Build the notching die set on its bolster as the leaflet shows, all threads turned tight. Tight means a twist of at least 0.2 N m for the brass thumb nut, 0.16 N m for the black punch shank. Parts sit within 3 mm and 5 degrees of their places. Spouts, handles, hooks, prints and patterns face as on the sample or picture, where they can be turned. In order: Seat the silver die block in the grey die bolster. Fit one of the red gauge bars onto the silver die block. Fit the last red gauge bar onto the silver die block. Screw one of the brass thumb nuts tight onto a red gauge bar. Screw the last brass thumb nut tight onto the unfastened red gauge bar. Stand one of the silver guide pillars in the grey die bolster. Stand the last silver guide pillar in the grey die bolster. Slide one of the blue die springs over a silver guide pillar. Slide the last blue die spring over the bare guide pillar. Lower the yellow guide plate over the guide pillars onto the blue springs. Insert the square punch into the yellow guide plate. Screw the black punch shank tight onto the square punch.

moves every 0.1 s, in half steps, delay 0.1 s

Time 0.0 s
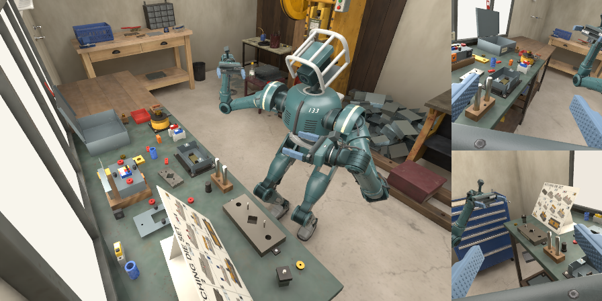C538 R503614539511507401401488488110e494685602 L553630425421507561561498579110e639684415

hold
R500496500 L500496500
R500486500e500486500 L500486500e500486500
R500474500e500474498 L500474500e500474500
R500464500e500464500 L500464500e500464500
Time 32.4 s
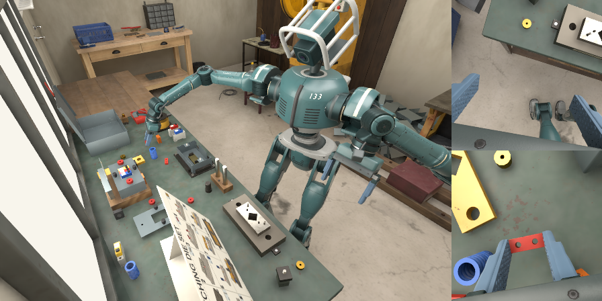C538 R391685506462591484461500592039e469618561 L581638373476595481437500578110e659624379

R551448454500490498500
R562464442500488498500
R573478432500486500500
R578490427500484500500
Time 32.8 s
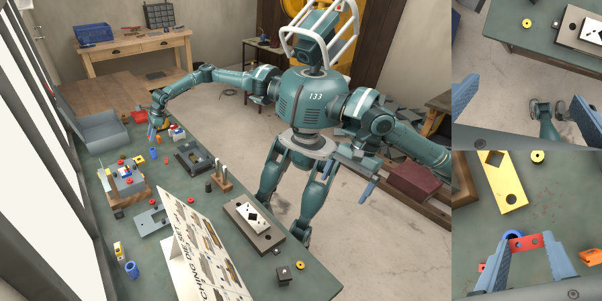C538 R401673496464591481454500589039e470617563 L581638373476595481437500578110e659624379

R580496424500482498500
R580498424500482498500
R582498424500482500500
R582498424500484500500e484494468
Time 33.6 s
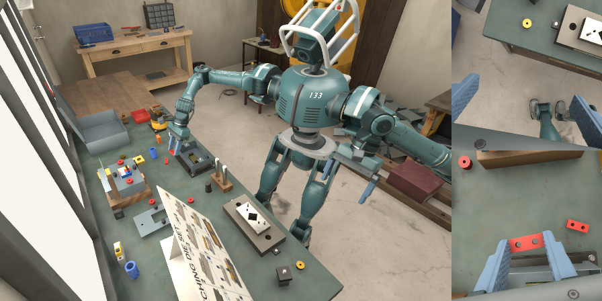C538 R437671463469591473433500574039e465616552 L581638373476595481437500578110e659624380

R582496424500484498500
R582496426500484498500
R582498426500482500500
R580498426498482500500
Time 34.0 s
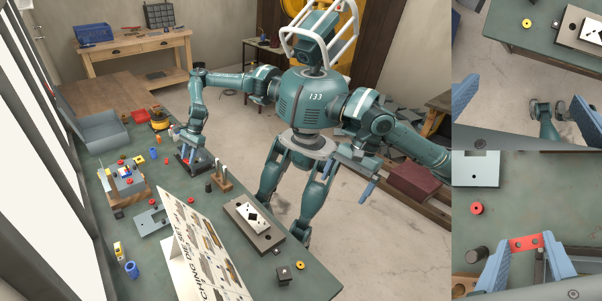C538 R455670447474592469424500565039e461614538 L581638373476595481437500578110e658625379

R580498426498484500500
R580496426500484500500
R582496426500482500500e506490409
R580498426500484500500
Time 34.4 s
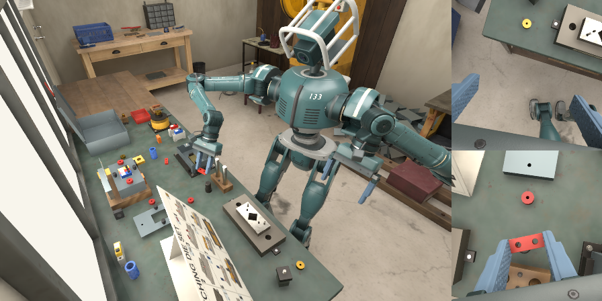C538 R473670430477591466416500555039e459614520 L581638373476595481437500578110e658624379

R580496426500484500500
R582498426500484498500
R582496426498482498500
R580496428498482500500e537494414
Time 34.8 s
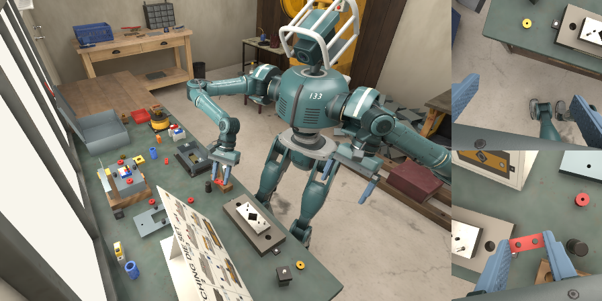C538 R491669414482592464410500544039e463614499 L581638373476595481437500578110e659624379

R580496428500484500500
R582498426500484500500
R582500426498482500500
R578506429498484500500
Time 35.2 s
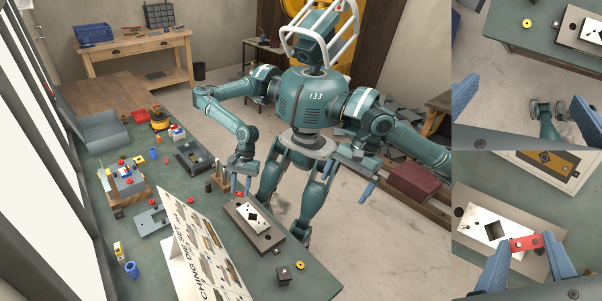C538 R509669398487592462405500532039e473613480 L581638373476595481437500578110e659624379

R573514434500486500500
R556526449500488500500
R539536466498490500500
R517532485
